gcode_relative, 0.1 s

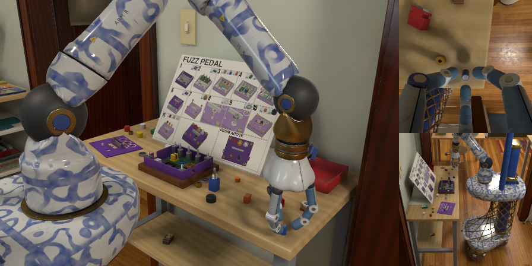R 314 -340 29, 6 3 -100, -54 -84 -6, 26, tips 0 -21 147, 18 10 147, -18 11 146. Base. Camera -272 -591 432, 74 58 -34, 62 -78 0

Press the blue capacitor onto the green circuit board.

G91 G1 X0.1 Y-0.1 Z-2.8 A0.0 B0.0 C0.0 S26.1
